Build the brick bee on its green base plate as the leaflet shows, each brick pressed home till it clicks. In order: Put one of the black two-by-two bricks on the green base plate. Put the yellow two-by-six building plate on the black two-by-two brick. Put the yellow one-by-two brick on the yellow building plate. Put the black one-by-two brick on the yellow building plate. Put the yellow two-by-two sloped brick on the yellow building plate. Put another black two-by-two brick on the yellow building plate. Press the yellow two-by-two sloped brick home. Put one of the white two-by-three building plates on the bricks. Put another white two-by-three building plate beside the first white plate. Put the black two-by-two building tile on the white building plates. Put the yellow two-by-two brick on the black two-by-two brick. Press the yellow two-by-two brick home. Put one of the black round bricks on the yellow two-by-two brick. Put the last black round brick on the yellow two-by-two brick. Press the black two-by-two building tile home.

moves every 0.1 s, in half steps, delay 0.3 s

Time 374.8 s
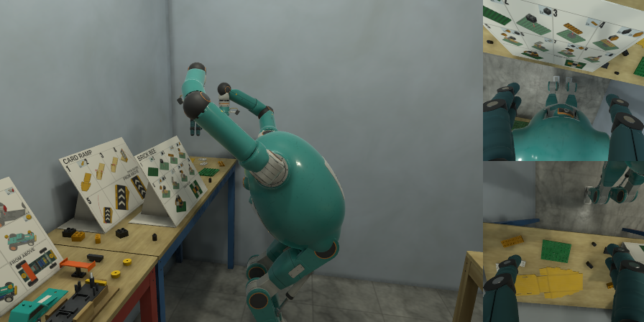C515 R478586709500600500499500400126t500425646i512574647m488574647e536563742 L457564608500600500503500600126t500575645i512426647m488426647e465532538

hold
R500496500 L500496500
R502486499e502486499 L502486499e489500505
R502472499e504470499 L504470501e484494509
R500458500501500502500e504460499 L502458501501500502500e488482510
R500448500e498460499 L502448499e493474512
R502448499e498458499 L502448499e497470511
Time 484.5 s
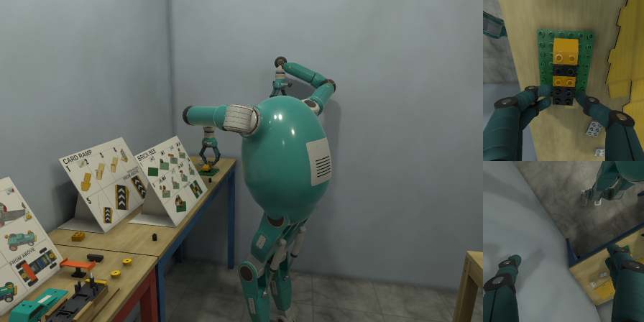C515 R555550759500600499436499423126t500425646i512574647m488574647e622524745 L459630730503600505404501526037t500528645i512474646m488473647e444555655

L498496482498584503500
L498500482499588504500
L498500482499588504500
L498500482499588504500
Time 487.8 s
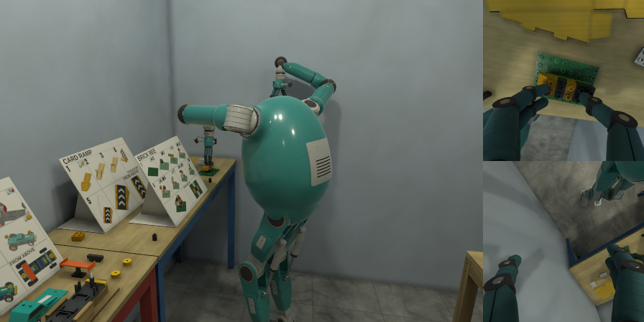C515 R556550759500600499436499423126t500425646i512574647m488574647e622525745 L459628722500600502507498600046t500533646i512470647m488469647e439554650

L500486500i500497500
L502482501498500499500t500499499i500500499
L500484500496500499500i500501498
hold
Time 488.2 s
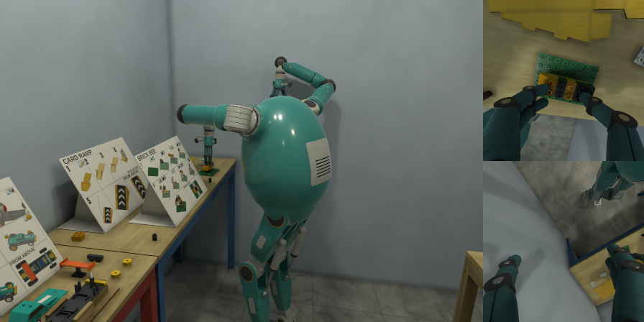C515 R555550759500600499436499423126t500425646i512574647m488574647e622525745 L459628722500600502508498600047t500533646i512469648m488469647e439553650

L502498501
hold
hold
hold
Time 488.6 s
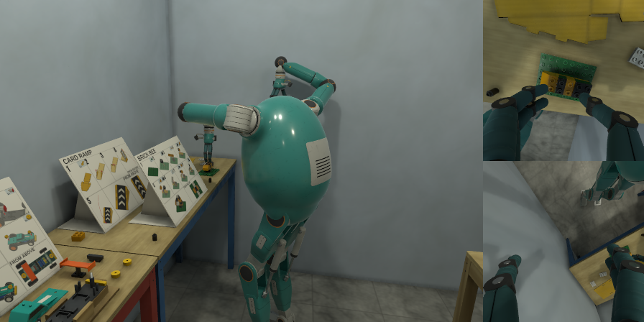C515 R556550759500600499436499423126t500425646i512574647m488574647e622524745 L458624722500600500508500600046t500532646i512469647m488469647e439551650

hold
hold
L500504500
L500506500
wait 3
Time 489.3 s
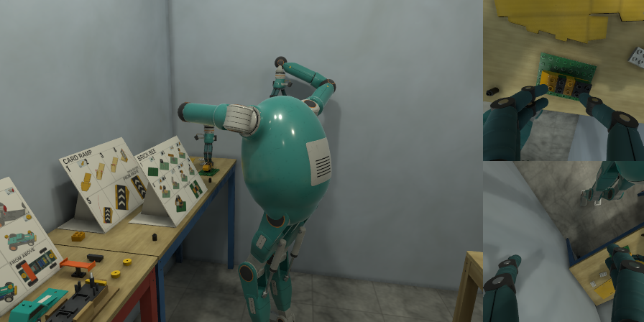C515 R555550759500600499436499423126t500425646i512574647m488574647e622524745 L459624722500600500508500600046t500532645i512469647m488469647e439551651

L505500486
L508500471
L511502459
L514502451
L514502456
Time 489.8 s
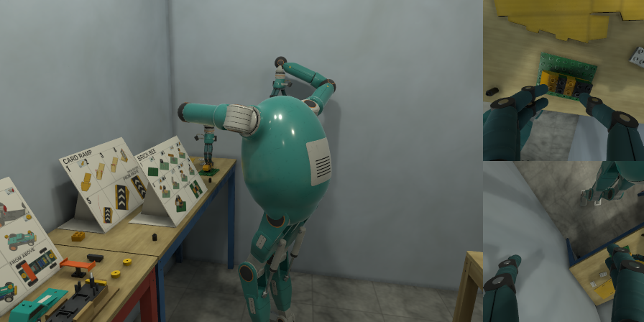C515 R555550759500600499436499423126t500425646i512574647m488574647e622524745 L459624721500600500508500600046t500532645i512469647m488469647e439551650

L509502470
L506502485
hold
hold
